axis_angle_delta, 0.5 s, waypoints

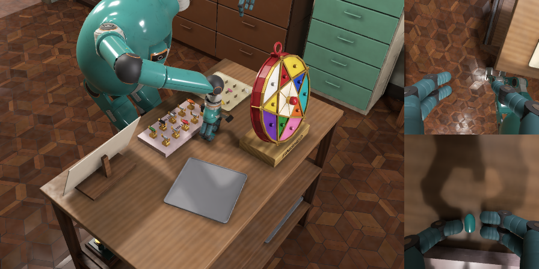R 532 -225 2, 0 1 -100, 1 -100 -1, 21, tips 0 -20 129, 12 19 131, -12 18 130. L 362 379 211, 0 -1 -100, 2 -100 1, 60, tips 0 39 145, 12 -38 146, -12 -38 146. Base. Camera 1063 -1255 1090, -35 64 -68, 87 50 2

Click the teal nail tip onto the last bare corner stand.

right position: -0.2 0.3 -0.4; rotation: -0.04 0.07 -1.00 3.0; gripper: 2.1; thumb: 0.0 0.0 0.0; index: 0.0 0.0 0.0; middle: 0.0 0.0 0.0
left position: 0.0 0.0 0.0; gripper: 6.0; thumb: 0.0 0.1 0.0; index: 0.0 0.0 0.0; middle: 0.0 -0.1 0.0
